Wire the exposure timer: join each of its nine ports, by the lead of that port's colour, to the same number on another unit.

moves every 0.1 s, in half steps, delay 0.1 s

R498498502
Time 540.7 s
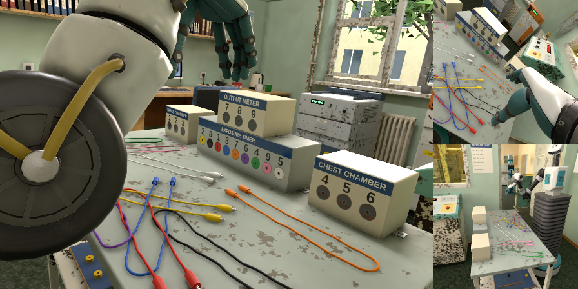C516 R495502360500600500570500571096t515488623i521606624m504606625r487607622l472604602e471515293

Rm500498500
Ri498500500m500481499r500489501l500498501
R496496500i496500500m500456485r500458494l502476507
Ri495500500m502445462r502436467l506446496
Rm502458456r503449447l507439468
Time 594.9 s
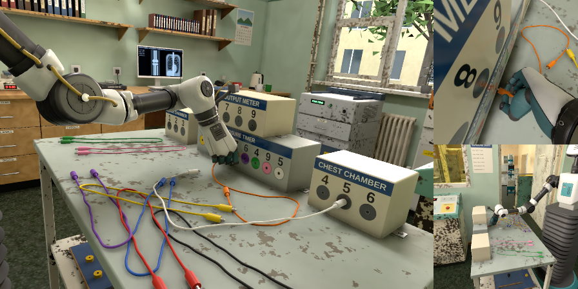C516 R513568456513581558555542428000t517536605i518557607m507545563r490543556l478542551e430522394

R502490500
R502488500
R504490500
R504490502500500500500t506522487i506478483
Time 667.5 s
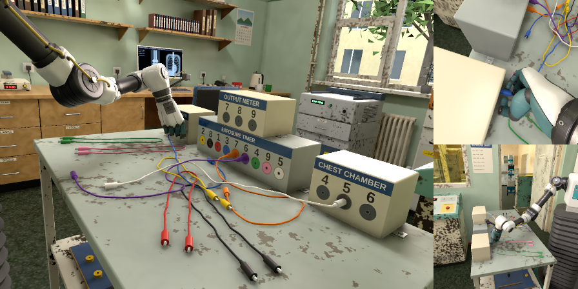C516 R470566516508585552549542424012t517528606i517566607m506544568r490541560l478540554e413520441

Rr500500502l500500502
Rr500500502
hold
R498494498r500500502l501500502
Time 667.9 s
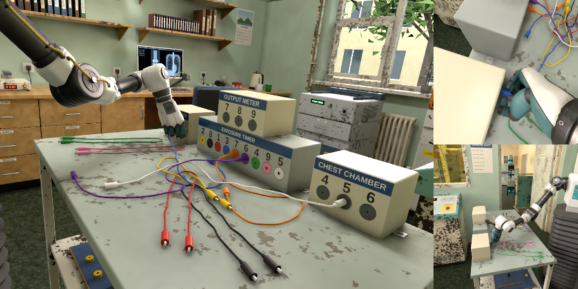C516 R470566516508585552549542424011t517528606i517566607m506544574r490541565l478539558e413520441

R496490498r500499501
R493478489
R492464481
R489446465
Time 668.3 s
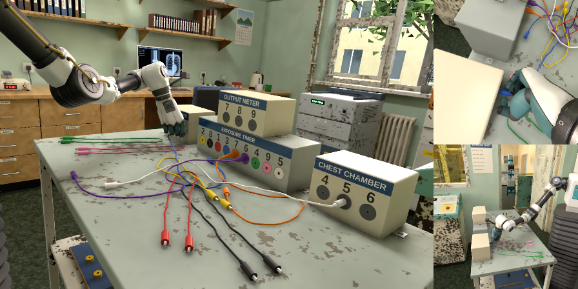C516 R470564515509585552549542424011t517528606i517566607m506544574r490540566l479539559e413521440

R482434454
R466434447
R452448450
R451464458
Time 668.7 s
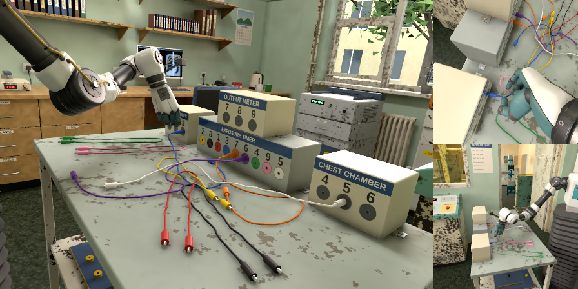C516 R467554508509585552549542424011t517528606i517566607m506544574r490540566l479539559e417523431

R463476469
R477484482
hold
R496496500
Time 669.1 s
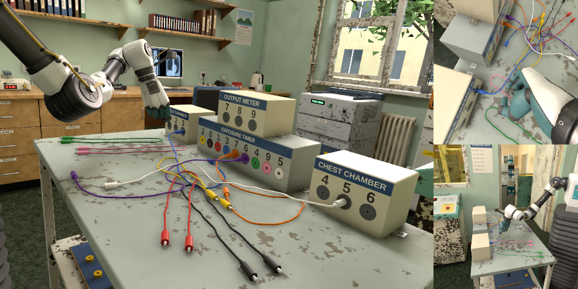C516 R459549501509585552549542424011t517528606i517566607m506544574r490540566l479539559e418525424

hold
hold
B499499500
B495495500
B487488500
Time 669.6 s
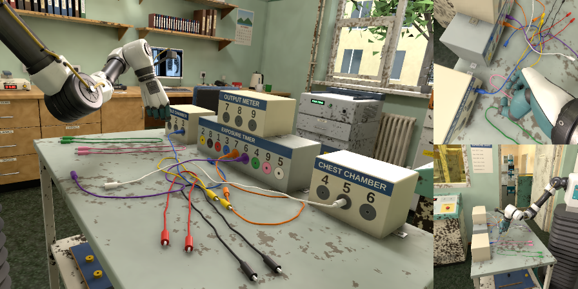C516 R459549501509585552549542424011t517528606i517566607m506544574r490540566l479539559e418525424

B480482500
B473477500
B470473500
B468472500
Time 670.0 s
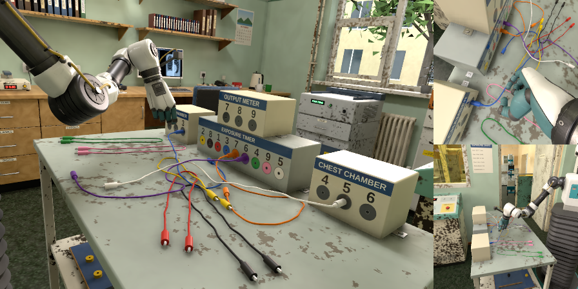C516 R467549492509585552549542424011t517528606i517566607m506544574r490540566l479539559e425525416

B468472500
B471475500
B476479500
B482485500
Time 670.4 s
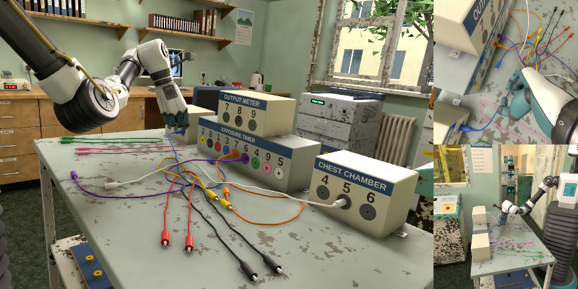C516 R477549478508585552549542424011t517528606i517566607m506544574r490540566l479539559e434525403

B490491500
hold
hold
hold
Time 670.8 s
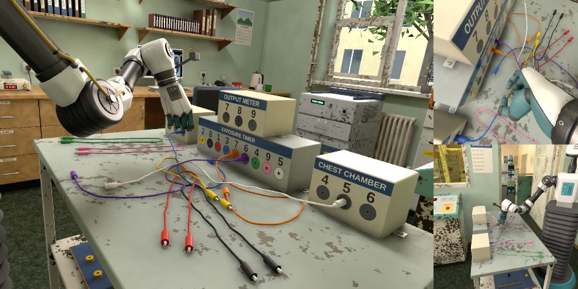C516 R479549474508585552549542424011t517528606i517566607m506544574r490540566l479539559e438526398

hold
hold
hold
hold
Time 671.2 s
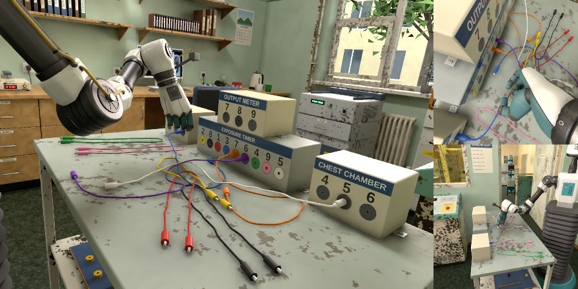C516 R479549475509585552549542424011t517528606i517566607m506544574r490540566l479539559e438525398

hold
hold
R507504489496490496500t500497500i500503500
R518512477493478491500
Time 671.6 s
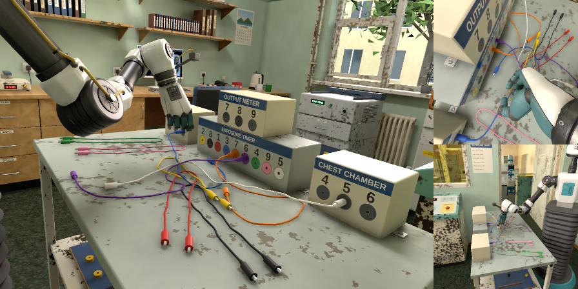C516 R479549475508585552549542424011t517528606i517566607m506544574r490540566l479539559e438525398

R529520470489466487500
R535524469487458483500
R539530467486452477500
R541534465488446473500
